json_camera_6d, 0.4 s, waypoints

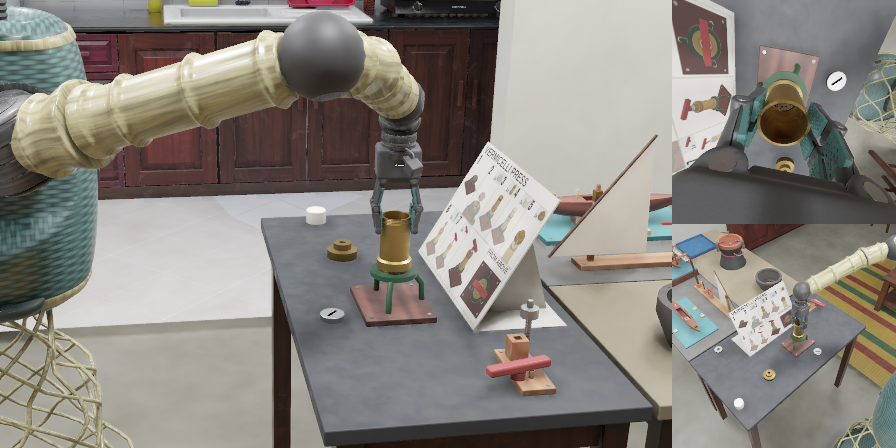R 111 -5 1824, -2 94 34, -100 0 -5, 53. Camera 791, 2 -94 -34
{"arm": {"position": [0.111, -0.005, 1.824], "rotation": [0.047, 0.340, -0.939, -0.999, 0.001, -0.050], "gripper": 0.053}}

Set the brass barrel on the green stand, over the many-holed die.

{"arm": {"position": [0.109, -0.004, 1.824], "rotation": [0.280, 0.330, -0.902, -0.960, 0.076, -0.271], "gripper": 0.067}}
